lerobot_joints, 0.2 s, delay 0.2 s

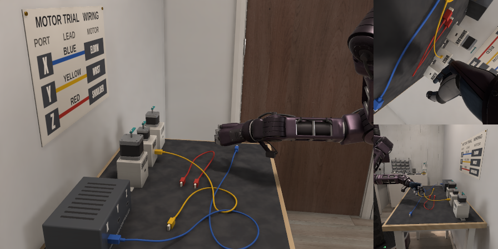R joints -42 9 46 117 -25 -43 -22, 120 -574 90, -35 -89 -29, 94 -30 -18, 12, tips 13 22 104, 12 57 105, 5 36 62, -9 34 56, -18 33 50. Torso joints 724. Base. Camera 762 224 497, -50 -80 -34, -85 53 1
{"j1.pos": -41.6, "j2.pos": 9.2, "j3.pos": 46.3, "j4.pos": 117.5, "j5.pos": -24.9, "j6.pos": -42.7, "j7.pos": -22.3, "grip.pos": 15, "thumb_x.pos": 13.1, "thumb_y.pos": 21.5, "thumb_z.pos": 104.5, "index_x.pos": 12.3, "index_y.pos": 57.1, "index_z.pos": 105.2, "middle_x.pos": 4.9, "middle_y.pos": 36.1, "middle_z.pos": 61.8, "ring_x.pos": -8.7, "ring_y.pos": 33.9, "ring_z.pos": 55.7, "little_x.pos": -18.1, "little_y.pos": 32.6, "little_z.pos": 49.7, "t1.pos": 724.3, "forward.pos": 0.0, "left.pos": 0.0, "turn_left.pos": 0.0}

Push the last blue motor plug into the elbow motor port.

{"j1.pos": -39.0, "j2.pos": 7.4, "j3.pos": 53.3, "j4.pos": 115.8, "j5.pos": -18.6, "j6.pos": -48.1, "j7.pos": -16.7, "grip.pos": 16, "thumb_x.pos": 13.0, "thumb_y.pos": 21.4, "thumb_z.pos": 104.1, "index_x.pos": 12.2, "index_y.pos": 57.2, "index_z.pos": 104.9, "middle_x.pos": 5.2, "middle_y.pos": 36.4, "middle_z.pos": 61.6, "ring_x.pos": -8.5, "ring_y.pos": 33.9, "ring_z.pos": 56.0, "little_x.pos": -17.7, "little_y.pos": 32.3, "little_z.pos": 49.5, "t1.pos": 724.3, "forward.pos": 0.2, "left.pos": 0.0, "turn_left.pos": 0.0}
